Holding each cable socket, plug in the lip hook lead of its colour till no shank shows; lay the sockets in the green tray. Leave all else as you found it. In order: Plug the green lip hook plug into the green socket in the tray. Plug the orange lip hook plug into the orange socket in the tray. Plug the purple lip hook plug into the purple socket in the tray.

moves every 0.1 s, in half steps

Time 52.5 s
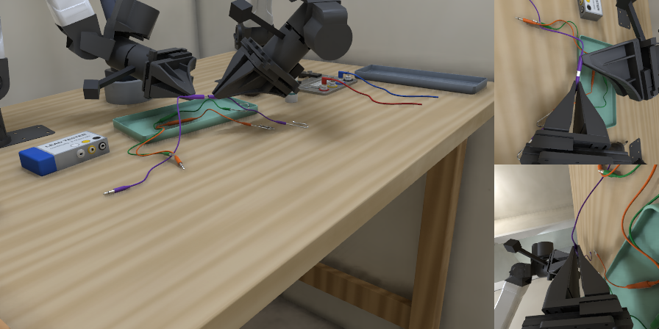C523 R476551431584525451478597512005 L484553433429570496458461582005

R536498554517474495500 L456460476485504516500
R549498572523464492500 L446448471481506523500
R559494593529454490500 L436438467475508529500
R568488611534446487500 L428424464471508533500
R576484626539438486500 L419414461468510539500
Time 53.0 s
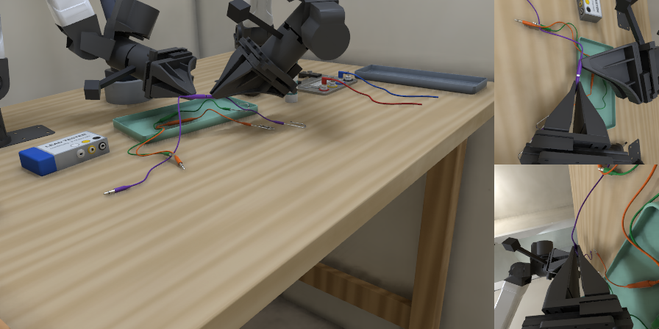C523 R477550432585524453479597512005 L483553433428569496458461582005

R583482639542432486500 L414404457463510543500
R584482643543432484500 L412402456462510544500
R580484639542434486500 L417406458462510541500
R570488618534444490500 L428420464468508536500
R556496592527456494500 L440436468474506527500
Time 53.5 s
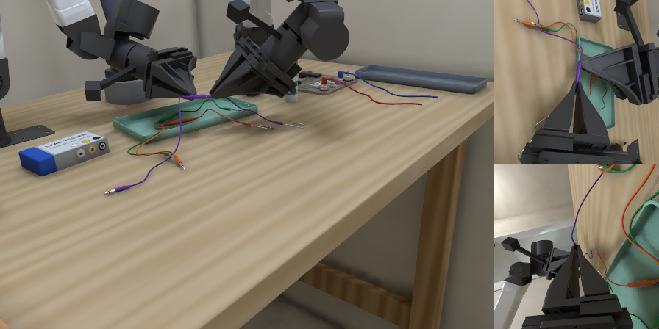C523 R477550432585524453480597513005 L483553433428569497458460582005

R535500558517472498500 L461458479482504516500
R513502526507486502500 L481480488490502507500
R500502503500498503500 L496492496496502501500
R489500488496504504500 L507502502500500497500
R489500485493506504500 L510504502502500496500
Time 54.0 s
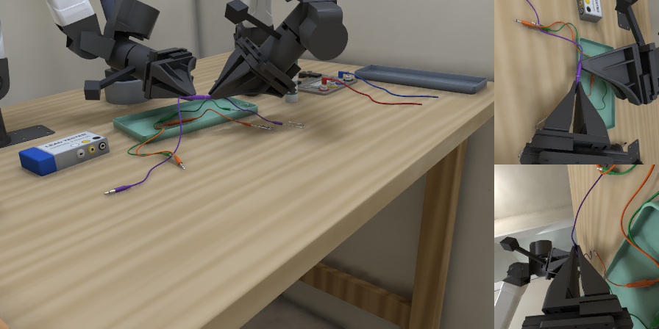C523 R476551431583526451478597512005 L483553433429570497458460581005

L510504502
R490500490
hold
hold
R492502491496504501500 L504504504502500496515
R493502493 L503504503500500497500
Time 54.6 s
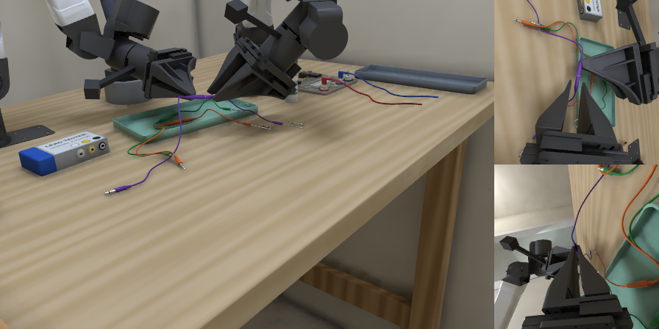C523 R476551431583526451477597512005 L483553433429571497457461582020

R496502496497502500500 L504498502
R499502499500500500500 L508490500500500500500
R501500501503500500500 L520478501499500501500
R503502506506498500500 L531462501
R502500514514498500500 L548448507493500498500
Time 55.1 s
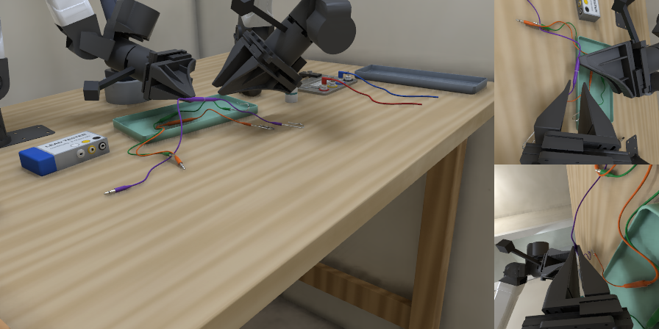C523 R476552431583527452476596513005 L487550433429570497458461582020

R505498526524498499500 L557442517487500495500
R507498537535498500500 L561450530482500492500
R507500546544500500500 L555462536480500491500
R507502548548502504500 L540480531483500494500
R505504550549504506500 L522494523
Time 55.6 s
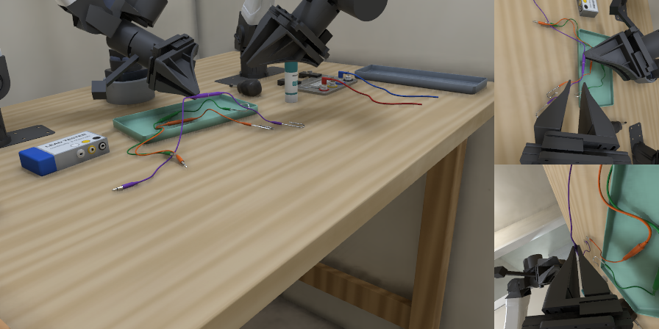C523 R478552439583540462475589539005 L498542439432572488456472585020

R506506547549506509500 L509502513
R506508547549508509500 L505502506499500499500
R504508548548510510500
R503508550546512511500
R504508548545516513500
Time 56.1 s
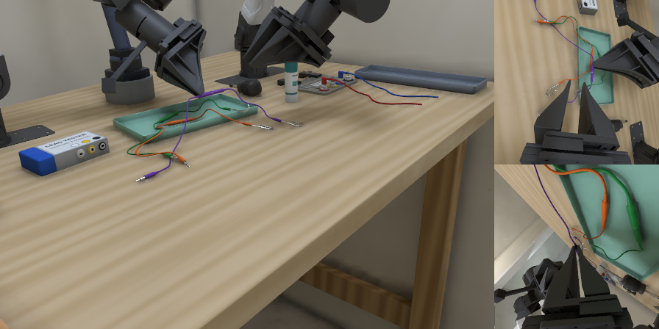C523 R479554449577557473473568568005 L498542440432572488456472586020

R504512548545518516500
R504514545543520517500
R504516543542522518500
R504516543542524518500
R504516543539524518500
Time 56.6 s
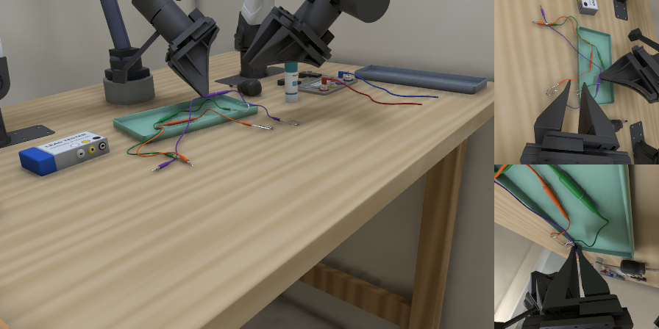C523 R480557457567572482478543588005 L498542440432572488456472586020

R503516541538526520500
R502518540535526520500
R502524534531524518500
R502532528524520514500
R502536517515514510500
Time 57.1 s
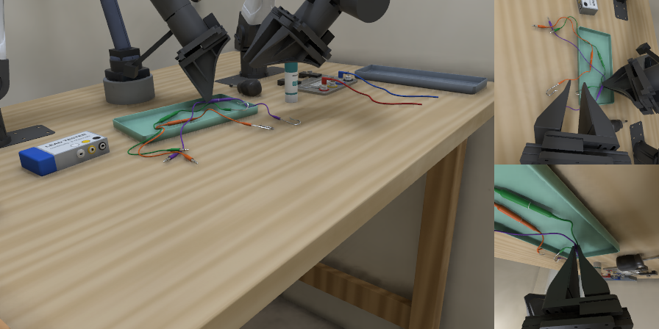C523 R480562466554583491491517598005 L498542440432572488456472586020

R500536508
R500528503
R501522501
R497524500
hold
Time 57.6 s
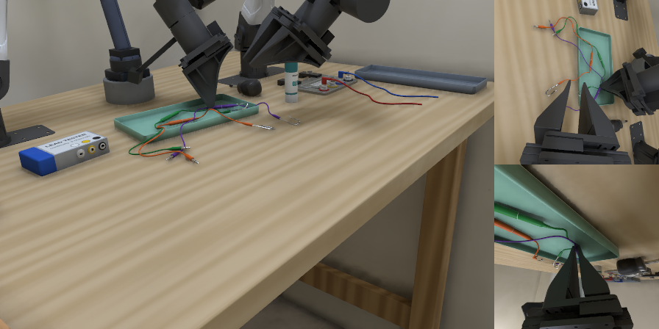C523 R481565467555583491493515599005 L498542440432572488456472586020

R492524497
hold
hold
hold
hold
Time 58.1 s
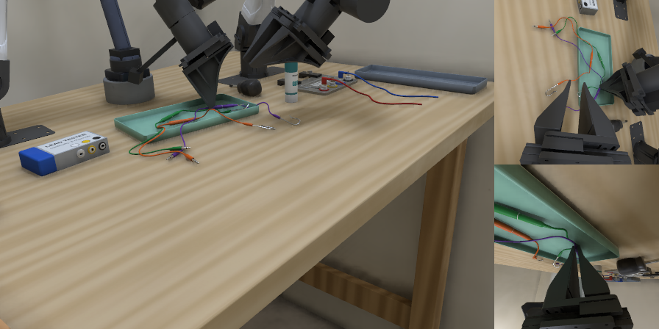C523 R481565467555583491493515599005 L498542440432572488456472586020

hold
hold
hold
hold
hold
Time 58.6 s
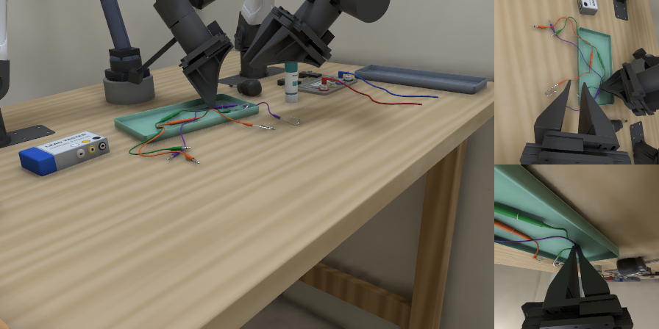C523 R481565467555583491493515599005 L498542440432572488456472586020

hold
hold
hold
hold
hold
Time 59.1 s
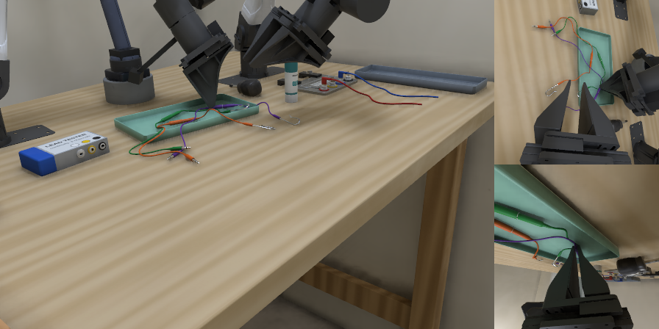C523 R481565467555583491493515599005 L498542440432572488456472586020

hold
hold
hold
hold
hold
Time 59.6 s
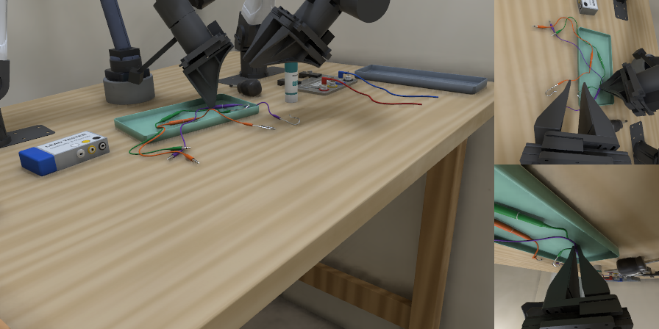C523 R481565467555583492493514599005 L498542440432572488456472585020

hold
hold
hold
hold
R489522497501500507510
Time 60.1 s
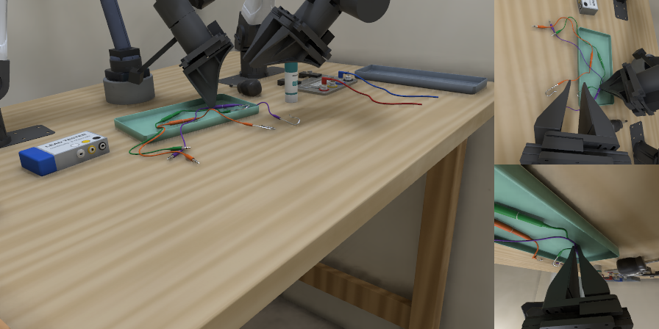C523 R482565467555583492493514599005 L498542440432572488456472585020

R487520495
R486512497
R486500497
R485480495
R482454489
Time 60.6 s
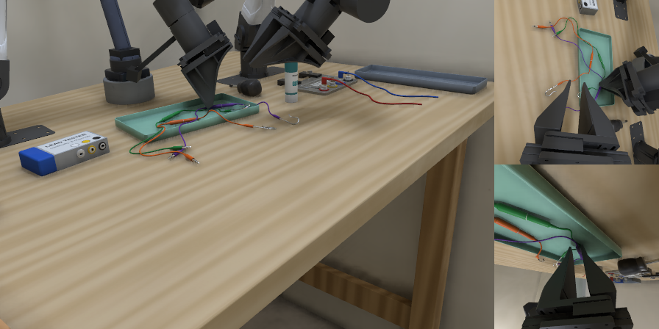C523 R480564466553584491493515599015 L498542440432572488456472585020

R485428475
R487410454
R483410429
R475418414
R476434421500500500500
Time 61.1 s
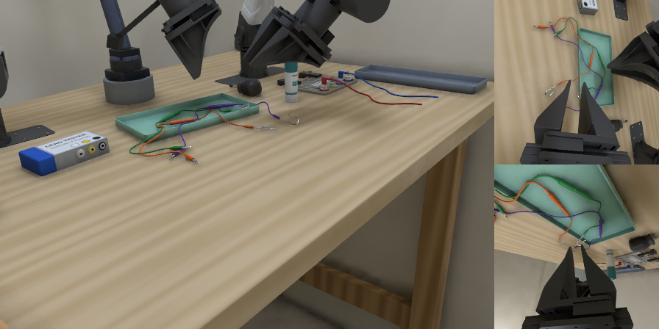C523 R476547453553585492493514599015 L498542440432572488456472585020

R479450437
R487470463
R494484481
hold
hold
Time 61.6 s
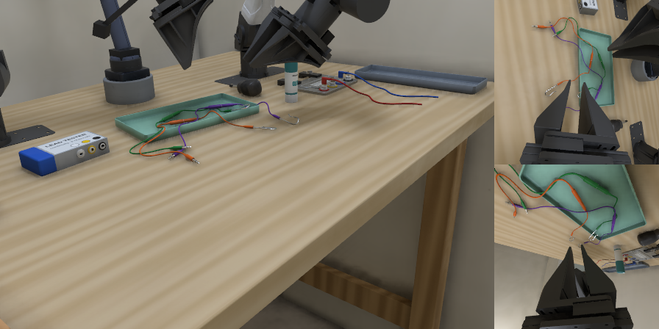C523 R474543447552585491493514599015 L498542440432572488456472585020

hold
hold
hold
hold
hold
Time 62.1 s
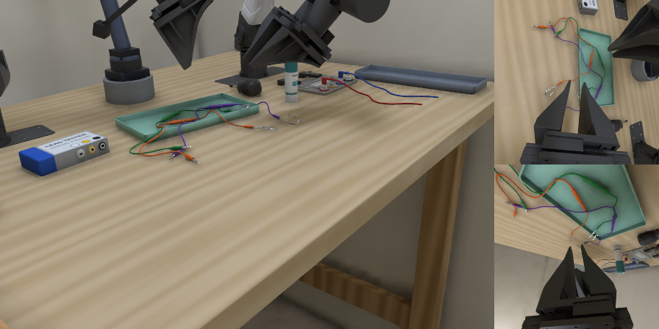C523 R474543447552585491493514599015 L498542440432572488456472585020

hold
hold
hold
hold
hold
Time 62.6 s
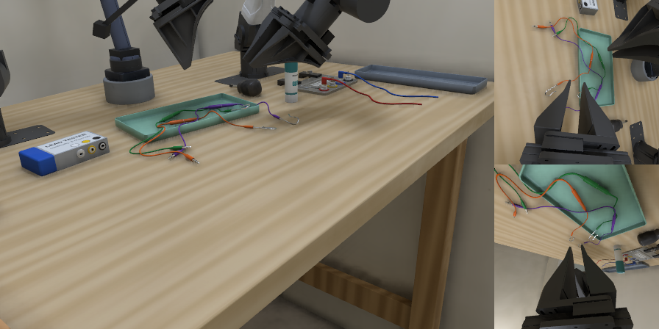C523 R474543447552585491493514599015 L498542440432572488456472585020

done
